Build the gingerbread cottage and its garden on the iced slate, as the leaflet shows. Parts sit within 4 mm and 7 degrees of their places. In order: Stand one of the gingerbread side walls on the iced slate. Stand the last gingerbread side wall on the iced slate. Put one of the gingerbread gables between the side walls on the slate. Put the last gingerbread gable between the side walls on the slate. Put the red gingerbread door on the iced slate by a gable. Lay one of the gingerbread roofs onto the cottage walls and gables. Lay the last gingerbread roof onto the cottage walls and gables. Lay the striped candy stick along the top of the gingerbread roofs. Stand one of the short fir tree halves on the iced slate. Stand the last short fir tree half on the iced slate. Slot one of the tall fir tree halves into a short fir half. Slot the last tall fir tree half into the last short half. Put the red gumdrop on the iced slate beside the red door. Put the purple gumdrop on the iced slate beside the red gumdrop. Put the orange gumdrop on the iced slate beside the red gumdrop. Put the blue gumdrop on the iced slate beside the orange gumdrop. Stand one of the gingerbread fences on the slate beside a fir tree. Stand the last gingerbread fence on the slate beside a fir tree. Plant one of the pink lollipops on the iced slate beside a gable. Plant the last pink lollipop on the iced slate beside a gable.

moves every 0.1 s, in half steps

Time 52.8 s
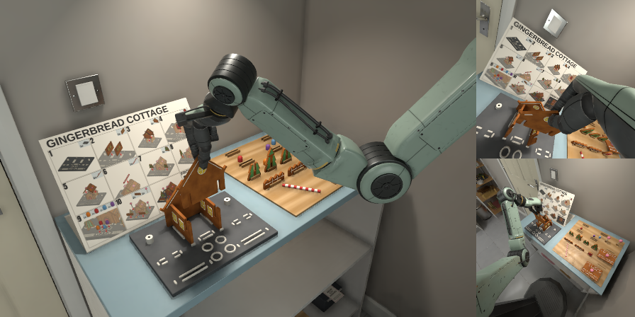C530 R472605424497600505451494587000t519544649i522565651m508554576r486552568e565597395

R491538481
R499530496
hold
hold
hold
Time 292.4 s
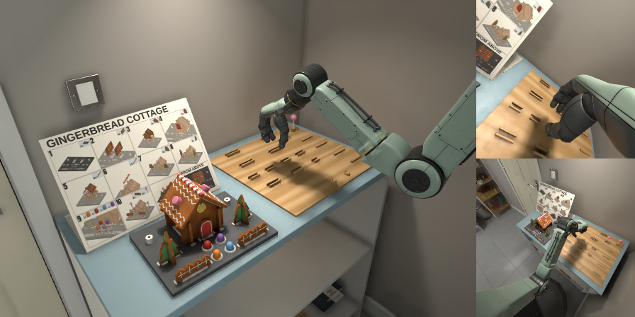C530 R525628497507599511442495581034t520529649i530582650m508582650r487549580e599610418

R523500597503496497500t500501500i501500500m501500500r500499500
R523500597503496497500i500501500m500501500
R524502595504496496500r500500501
R524502595506496497500
R524500595504496499500
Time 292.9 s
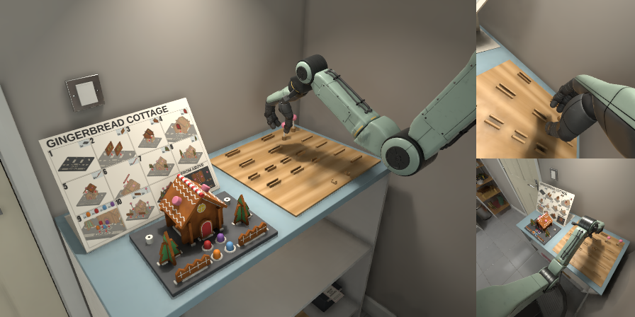C530 R532628524510599513438496578033t520530649i530582650m508582649r487548580e596605432

R524500595503496497500
R523500594504496496500
R522502593
R519504581504498499500
R515508565504496499500
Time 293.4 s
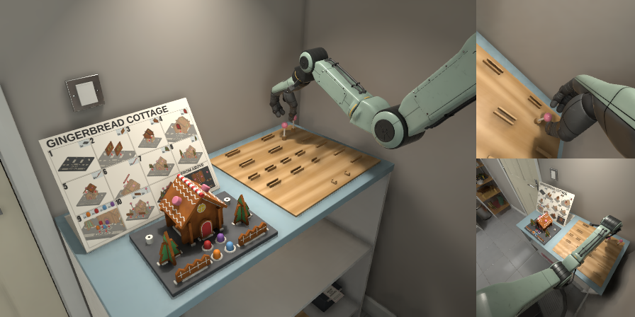C530 R539629550512598515436496576033t520530649i530582650m508582649r487549580e595596448

R506520538
R500528514
R497520500
R497506497501500499500
hold
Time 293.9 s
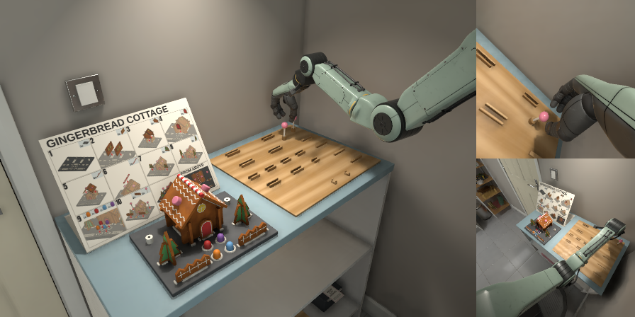C530 R540634555513598517435496575033t520530649i530582650m508582649r487549580e595594451

hold
R496516498
R493532496
R493538493
R493530496500500503500
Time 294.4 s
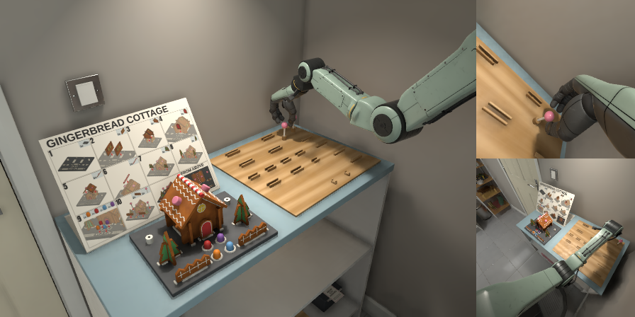C530 R538639554513598517435496575033t520530649i530582650m508582649r487549580e595595450

R497518497
hold
R500500500
hold
Rt500502500i500499500m500499500
Rt500505500i500496500m500496500
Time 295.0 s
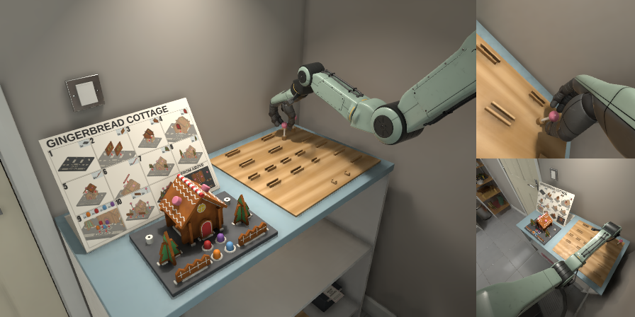C530 R538641554512598517435495575033t520530649i530582650m508582649r487549580e595595449

hold
Rt500504500i500496500m500496500
Rt500504500i500496500m500496500
Rt500504500i500496500m500496500
Rt500504500i500496500m500496500
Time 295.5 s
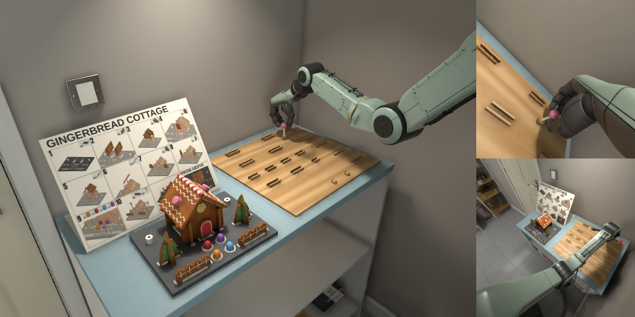C530 R538641554512598517435495575020t520537649i530576650m508576650r487549580e595595449

Rt499499500i500496500m500501500
Ri500496500m500501500
Rt500504499i500500499m500498500
Rt501511498i500499499m500495499r500500497
Rt501510498i500499499r500500496
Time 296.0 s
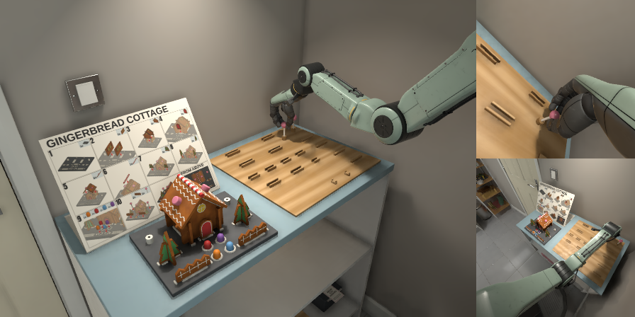C530 R538641554512598517435495575017t520538649i531574649m508575650r487549579e595595449

Ri499496499m500495498
Rt500508498m500494498r500500497
Rt500509497i499495499m500493497r500500497
Rr500500497
Rt500510497r500501497
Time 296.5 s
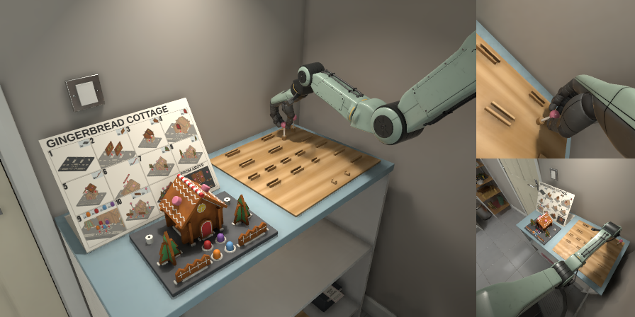C530 R538641554512598517435495575016t520538648i530572649m508575650r487549573e595595449

R500498500r500501497
R500482500r500501497
R499462496i499497499r500501497
R488452481
R474452461500498500500
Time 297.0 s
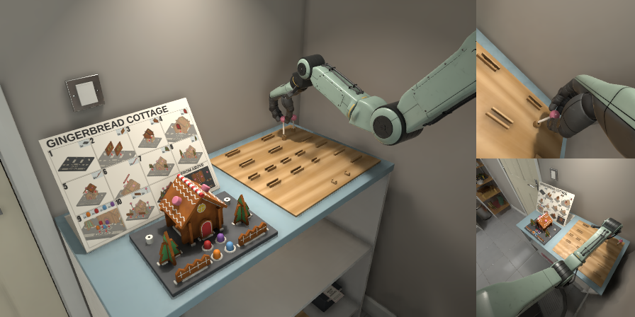C530 R536633551512598517434495575016t519538648i530572649m508575650r487550569e594595449

R459460442500494500500t501512497i500496499m499493497r500501499
R449466429499492499500t501513497i500495499m499492497
R445470422499492499500
R444470421499492499500
R445470422500492500500
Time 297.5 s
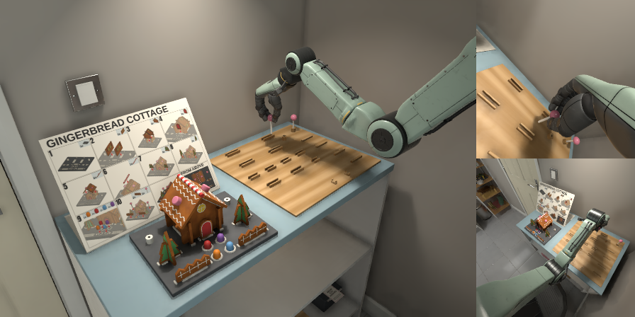C530 R522624531511598518429495570015t520539649i531572650m508575650r487551568e590599440

R445470422500492500500
R445472422497492500500
R443468422497492500500
R443470422500492500500
R445472422500492500500
